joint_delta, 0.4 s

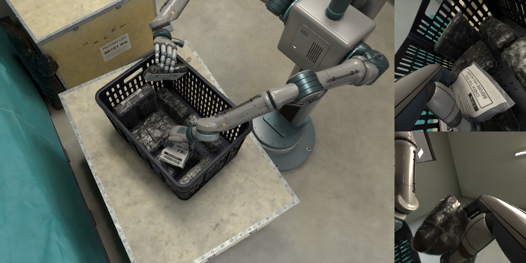R joints 135 63 31 91 70 -61 -134, 632 -222 390, 71 62 -33, -6 52 85, 83, tips 16 -8 122, 21 91 122, 4 89 123, -12 91 119, -28 85 105. L joints 106 -15 17 40 30 -41 -63, 702 -84 119, 22 8 -97, -32 95 1, 80, tips 18 7 122, 20 -90 123, 4 -86 123, -13 -89 119, -27 -84 106. Torso joints 639. Camera 975 313 1256, -29 -31 -90, -76 65 2

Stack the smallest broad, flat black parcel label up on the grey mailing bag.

R472559546540573467453485t499521502i500492501m501492499r500496501l500501500 L435495496446490507484485t498490501i501506501m500504500r500502500l500501501
